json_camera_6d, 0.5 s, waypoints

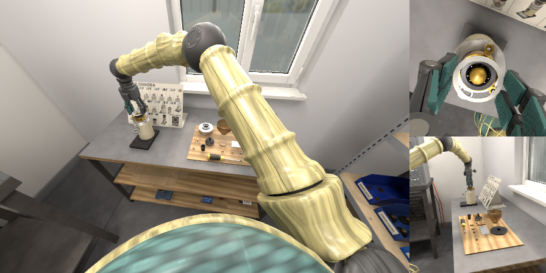R -393 -150 797, -1 71 71, 100 7 -5, 62. Camera 665, 0 -71 -70
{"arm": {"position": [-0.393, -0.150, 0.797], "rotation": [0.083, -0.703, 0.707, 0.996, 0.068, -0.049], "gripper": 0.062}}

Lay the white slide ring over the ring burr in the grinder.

{"arm": {"position": [-0.394, -0.146, 0.801], "rotation": [0.076, -0.701, 0.709, 0.997, 0.063, -0.044], "gripper": 0.058}}
